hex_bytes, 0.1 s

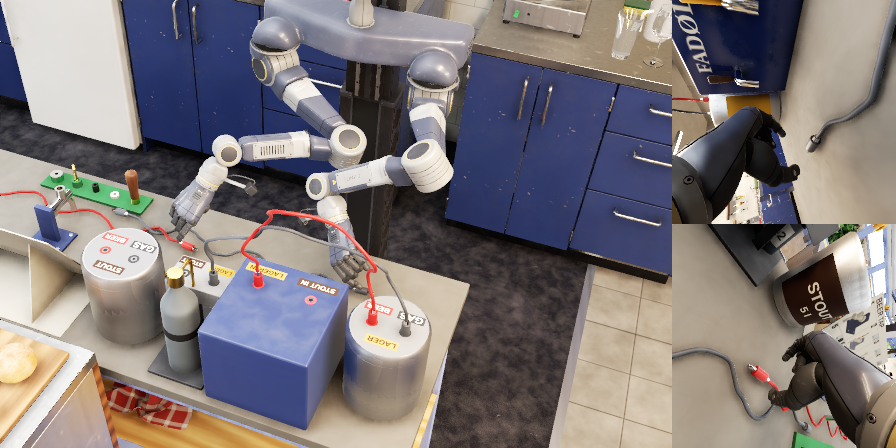R -329 1420 1533, -33 93 15, -42 0 -91, 33, tips 15 14 125, 15 79 126, 7 43 74, -10 40 66, -21 39 60. L 111 1426 1393, 68 70 -22, 30 0 95, 32, tips 15 -14 124, 15 -79 125, 6 -44 75, -10 -40 66, -21 -39 60. Base. Camera 1488, 2 67 74, 100 -3 0

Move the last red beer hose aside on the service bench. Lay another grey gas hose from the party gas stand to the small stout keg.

82680286B7EF83D806BBC8008008008007F48018008008008008008008008008008507F8852800800800BBA80080080080080C801800800800800800800800800800800800800
